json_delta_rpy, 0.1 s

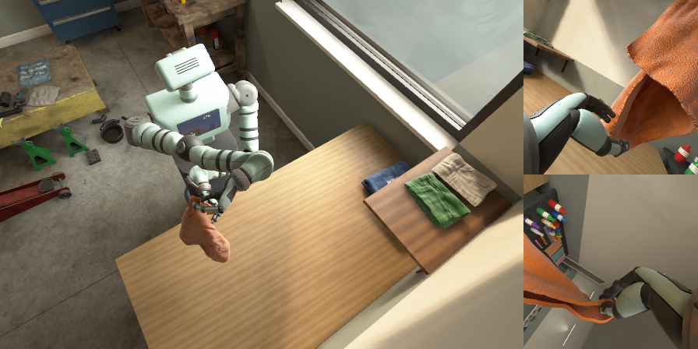R 541 -159 645, -42 -89 -16, 88 -44 17, 0, tips 11 31 105, 21 42 105, 1 42 106. L 441 -150 275, 70 -68 -21, -71 -70 -10, 41, tips 12 -13 105, 18 -66 105, 4 -66 106. Base. Camera 869 -167 1342, -41 26 -88, 49 87 3

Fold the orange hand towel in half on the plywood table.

{"right": {"grip": 0.01}, "left": {"position": {"x": 4.0, "y": -0.7, "z": -1.1}, "grip": 0.50}}
